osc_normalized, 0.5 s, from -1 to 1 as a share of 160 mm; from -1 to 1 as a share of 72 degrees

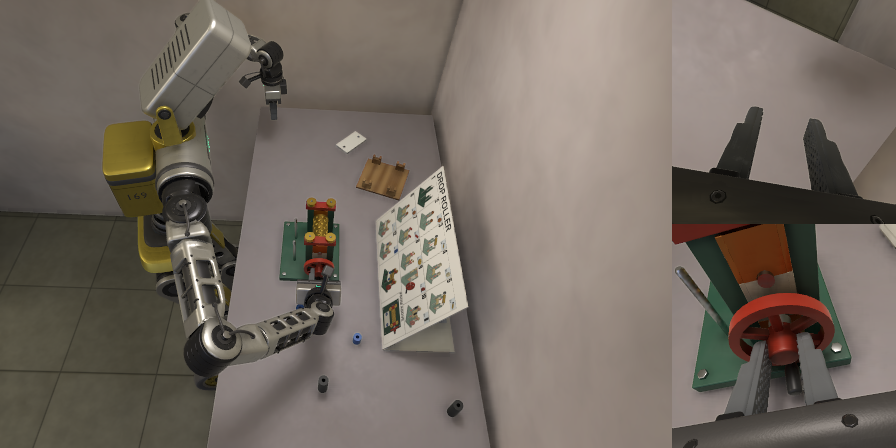R 342 -257 66, 21 84 -50, 97 -25 0, 23. L 319 321 152, 0 0 -100, 9 100 0, 36. Base. Camera 167 -875 1166, 19 56 -80, 97 -24 6

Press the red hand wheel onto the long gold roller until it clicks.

[0.009, 0.038, 0.000, -0.003, 0.001, -0.001, 0.31, 0.000, 0.000, 0.000, 0.000, 0.000, 0.000, 0.35, -0.001, -0.002, -0.001]
